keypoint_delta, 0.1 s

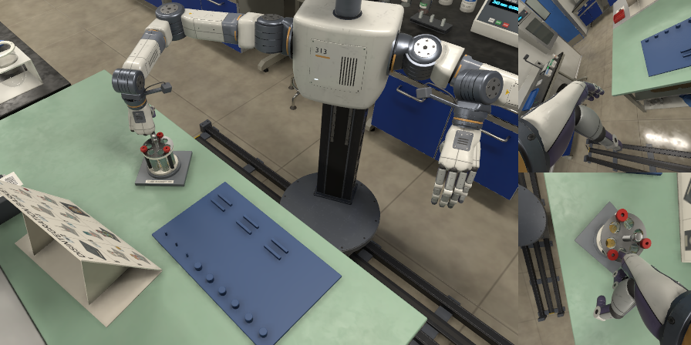R -394 903 1051, -1 73 68, 2 68 -73, 59, tips 15 17 107, 26 140 101, 5 41 64, -10 38 59, -21 38 54. L 374 750 635, 0 100 0, 37 0 93, 96, tips 15 12 123, 21 -105 124, 4 -107 125, -13 -106 122, -28 -105 102. Base. Camera 1008, -4 74 67, 100 6 0

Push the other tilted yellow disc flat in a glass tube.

R500502500500496503500502497t500500500i500503496m500500500r500500500l501500500 L500500500t500500500m500499500r500501500l500500500 B500500500
